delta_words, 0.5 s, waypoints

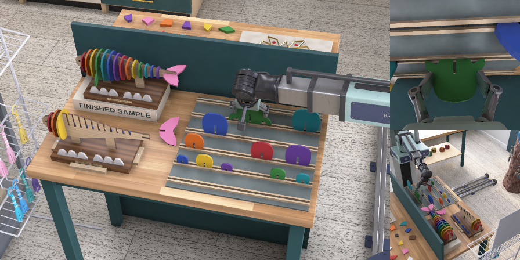R 130 1329 1421, 11 89 44, -97 0 25, 87. Base. Camera 1384, -3 70 71, 100 4 0

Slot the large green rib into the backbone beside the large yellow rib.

R left 27 up 52 near 4 ccw 7 close 10 B500500500
